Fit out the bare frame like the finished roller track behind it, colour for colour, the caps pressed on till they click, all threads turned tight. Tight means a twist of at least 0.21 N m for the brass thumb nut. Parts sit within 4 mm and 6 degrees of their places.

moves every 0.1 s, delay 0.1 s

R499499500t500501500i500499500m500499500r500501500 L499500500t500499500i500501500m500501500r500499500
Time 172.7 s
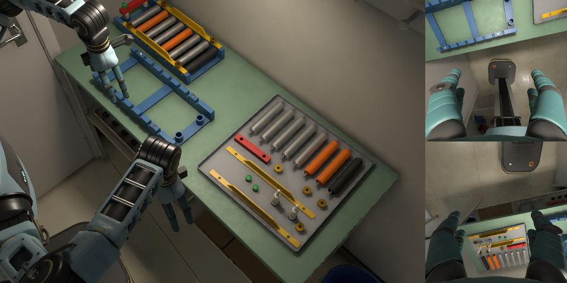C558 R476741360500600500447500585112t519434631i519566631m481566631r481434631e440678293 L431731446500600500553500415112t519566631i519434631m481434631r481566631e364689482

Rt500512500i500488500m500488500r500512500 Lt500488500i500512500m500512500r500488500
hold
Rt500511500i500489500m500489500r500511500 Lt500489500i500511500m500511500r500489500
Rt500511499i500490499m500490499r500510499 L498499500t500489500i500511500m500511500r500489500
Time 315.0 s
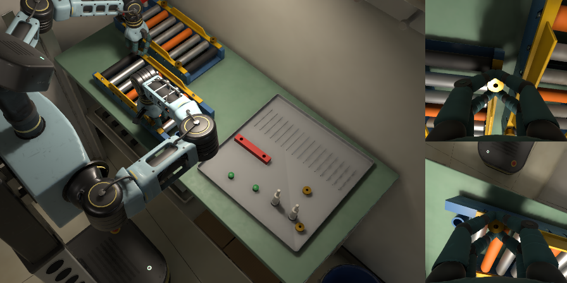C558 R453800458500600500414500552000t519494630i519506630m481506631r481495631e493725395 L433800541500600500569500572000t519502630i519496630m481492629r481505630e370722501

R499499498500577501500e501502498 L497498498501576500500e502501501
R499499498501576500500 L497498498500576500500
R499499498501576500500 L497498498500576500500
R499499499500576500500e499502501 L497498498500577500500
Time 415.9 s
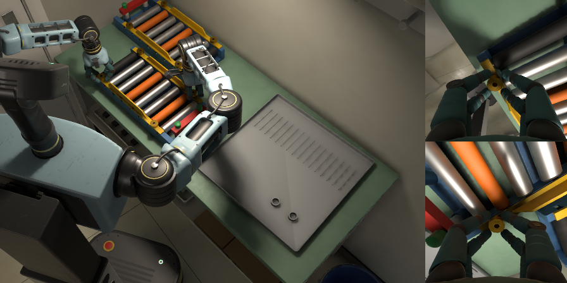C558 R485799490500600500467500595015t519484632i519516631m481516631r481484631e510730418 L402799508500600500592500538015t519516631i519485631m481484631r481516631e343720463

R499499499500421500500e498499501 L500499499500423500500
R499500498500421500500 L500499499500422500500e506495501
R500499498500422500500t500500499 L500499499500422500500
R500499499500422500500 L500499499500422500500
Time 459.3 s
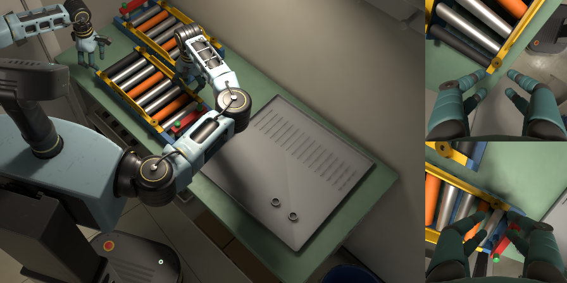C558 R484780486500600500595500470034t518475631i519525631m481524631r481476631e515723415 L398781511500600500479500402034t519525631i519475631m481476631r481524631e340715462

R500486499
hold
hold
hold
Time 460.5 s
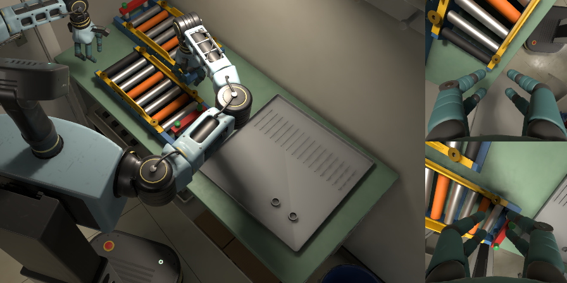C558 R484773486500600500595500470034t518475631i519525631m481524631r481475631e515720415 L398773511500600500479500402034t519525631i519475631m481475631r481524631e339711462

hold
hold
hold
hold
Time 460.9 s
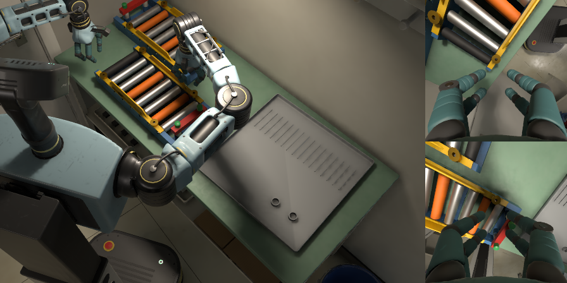C558 R484773486500600500595500470034t518475631i519525631m481524631r481475631e515720415 L398773511500600500479500402034t519525631i519475631m481475631r481524631e339711462

hold
hold
hold
hold
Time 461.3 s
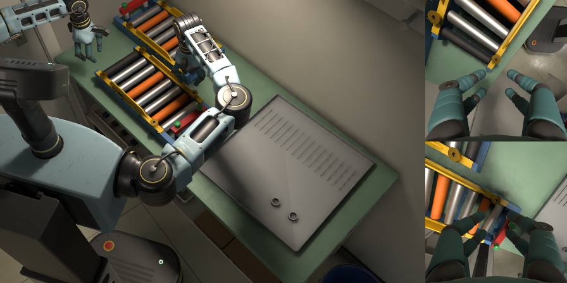C558 R484773486500600500595500470034t518475631i519525631m481524631r481475631e515720415 L398773511500600500479500402034t519525631i519475631m481475631r481524631e339711462

done
